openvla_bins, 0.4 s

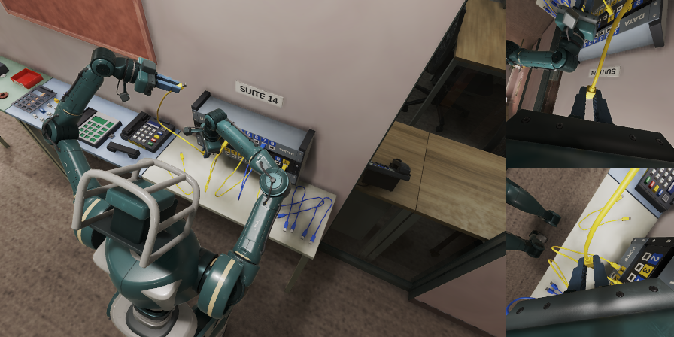R -183 -60 1139, -29 49 82, -33 -86 39, 14. L -244 -259 925, 82 17 55, -22 -80 56, 14. Base. Camera 1929, 4 -59 -81

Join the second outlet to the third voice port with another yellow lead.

140 141 140 159 146 80 0 110 159 178 115 72 116 0 128 128 128
